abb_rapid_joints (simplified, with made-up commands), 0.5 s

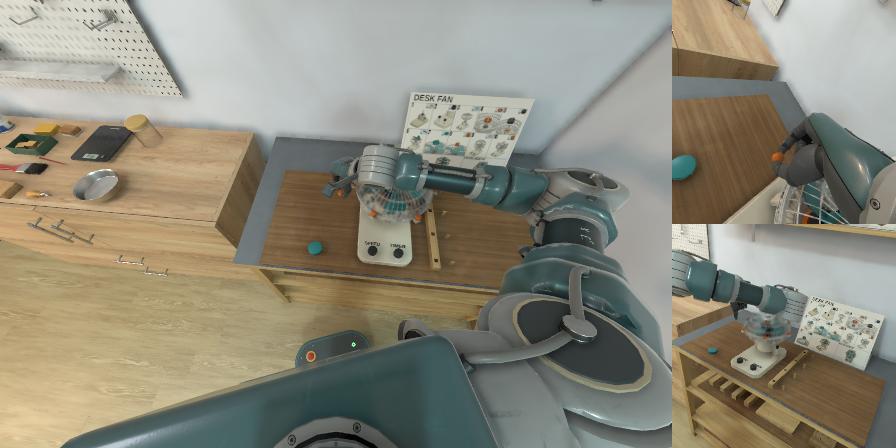R joints 58 58 -75 122 37 -62 54, 507 -128 210, 6 0 -100, 96 28 6, 4, tips 15 31 125, 16 57 125, 6 44 66, -10 42 59, -22 41 53. Torso joints 840. Base. Head -14 60. Camera 118 -20 724, 48 -11 -87, -23 -97 0
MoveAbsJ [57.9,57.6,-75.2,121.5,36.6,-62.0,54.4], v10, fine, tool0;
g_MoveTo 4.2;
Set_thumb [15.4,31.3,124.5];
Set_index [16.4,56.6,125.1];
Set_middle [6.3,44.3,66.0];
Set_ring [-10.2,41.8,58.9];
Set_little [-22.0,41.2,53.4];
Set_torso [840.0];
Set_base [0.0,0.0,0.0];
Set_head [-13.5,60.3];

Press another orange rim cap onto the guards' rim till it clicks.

MoveAbsJ [64.4,71.2,-71.8,110.2,69.6,-47.8,15.7], v300, fine, tool0;
g_MoveTo 0.0;
Set_thumb [16.4,40.3,121.5];
Set_index [17.4,49.6,123.1];
Set_middle [6.3,44.3,65.0];
Set_ring [-10.2,41.8,57.9];
Set_little [-21.0,41.2,52.4];
